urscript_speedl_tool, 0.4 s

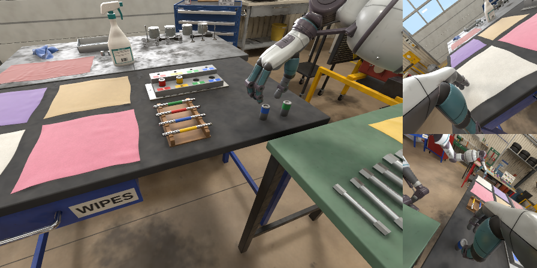R 201 281 501, -1 100 1, -96 -1 -29, 45, tips 22 25 153, 30 90 155, 6 91 155. L -677 341 145, 0 100 0, 30 0 -96, 119, tips 21 13 152, 30 -130 154, 6 -130 154. Base. Head -17 41. Camera 1233, 0 66 75, 100 0 0

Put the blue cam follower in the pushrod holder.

speedl(in_tool([0.005, -0.008, 0.083, 0.00, 0.00, 0.00]), a=5) # right
rq_move(159) # right
set_thumb([0.000, 0.000, 0.000]) # right
set_index([0.000, 0.000, 0.000]) # right
set_middle([0.000, 0.000, 0.000]) # right
speedl(in_tool([0.000, 0.000, 0.000, 0.00, 0.00, 0.00]), a=5) # left
rq_move(0) # left
set_thumb([0.000, 0.000, 0.000]) # left
set_index([0.000, 0.000, 0.000]) # left
set_middle([0.000, 0.000, 0.000]) # left
set_base([0.000, 0.000, 0.000])
set_head([0.00, 0.00])
